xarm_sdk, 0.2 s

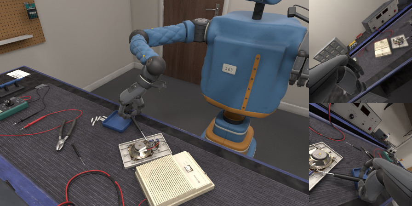R 607 -280 50, -1 -1 -100, 77 -64 0, 0, tips 17 38 107, 25 59 109, 6 45 63, -14 43 56. L 438 201 280, 0 0 -100, -100 0 0, 22, tips 17 -27 124, 25 -66 125, 6 -66 125, -14 -67 121. Camera 1105 159 548, -69 -46 -55, -55 83 0
right.set_servo_cartesian([607.0, -280.0, 50.1, 179.9, 1.0, 50.6])
right.set_gripper_position(0)
right.move_thumb(16.9, 37.7, 107.4)
right.move_index(25.1, 59.4, 108.9)
right.move_middle(5.6, 44.7, 63.5)
right.move_ring(-13.6, 42.9, 55.8)
left.set_servo_cartesian([438.1, 200.8, 279.9, -179.9, -0.1, -89.8])
left.set_gripper_position(198)
left.move_thumb(16.7, -27.3, 123.7)
left.move_index(25.3, -66.1, 124.7)
left.move_middle(5.6, -66.3, 124.9)
left.move_ring(-14.4, -66.9, 121.1)

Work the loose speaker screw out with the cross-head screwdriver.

right.set_servo_cartesian([605.3, -275.6, 60.8, 179.0, 4.7, 49.6])
right.move_thumb(18.9, 43.2, 104.3)
right.move_index(24.1, 52.7, 105.1)
right.move_ring(-13.6, 42.9, 55.7)
left.set_servo_cartesian([438.0, 200.7, 280.0, -179.9, -0.1, -89.8])
left.set_gripper_position(197)
left.move_thumb(17.0, -27.3, 124.2)
left.move_index(25.0, -66.3, 124.7)
left.move_middle(5.6, -66.4, 124.9)
left.move_ring(-14.8, -67.1, 121.1)
